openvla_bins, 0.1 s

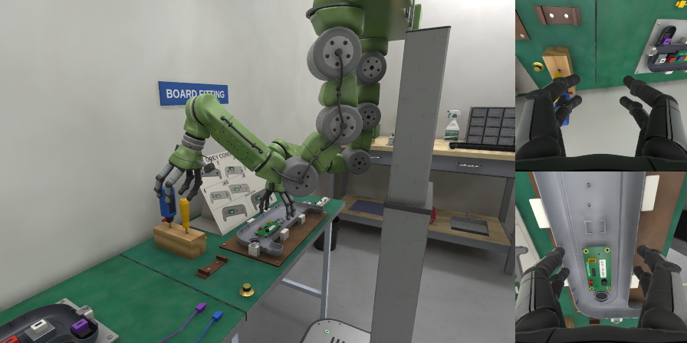R 78 163 1137, 0 97 24, 83 13 -54, 107, tips 18 -62 149, 18 61 149, -18 61 149, -18 -61 149. L -232 66 791, -37 90 25, -50 3 -87, 62, tips 18 39 147, 18 -39 147, -18 -39 147, -18 39 147. Base. Camera 519, -1 -97 -25

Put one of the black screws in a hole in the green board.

128 128 128 128 128 128 255 128 127 128 128 128 128 128 128 128 128 128 128 128 128 128 128 128 128 127 128 128 128 128 128 128 128 128 128 128 128 128 128 128 128
